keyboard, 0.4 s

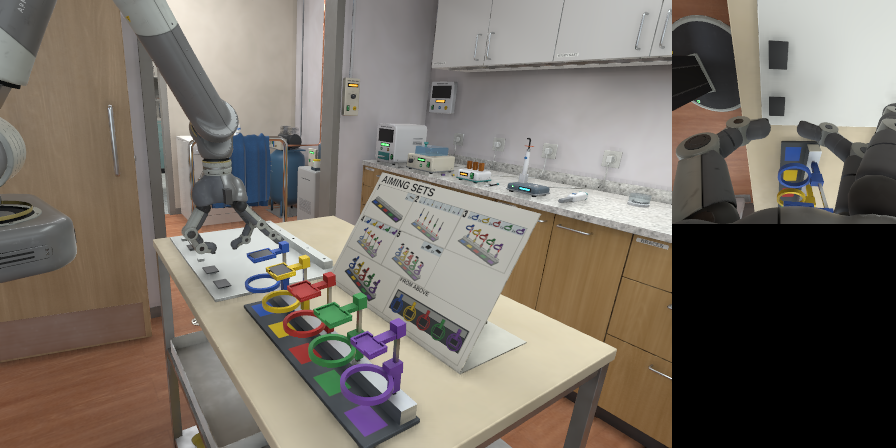R -240 334 862, 4 100 2, 84 -4 54, 32, tips 0 -29 158, 30 125 157, 0 26 160, -30 123 159. Base. Camera 431, 1 29 96, 100 -5 0

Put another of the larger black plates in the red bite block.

> a40 f33 w49 k1 j2 x1
